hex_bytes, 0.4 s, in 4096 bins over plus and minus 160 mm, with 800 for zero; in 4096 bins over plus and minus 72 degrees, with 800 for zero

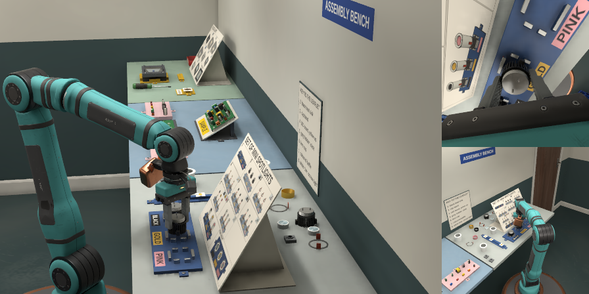R -129 797 1682, 0 100 0, -71 0 -71, 51. Base. Camera 858, 0 33 95, 100 1 0

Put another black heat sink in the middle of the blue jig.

7F48018818008008009C2800800800
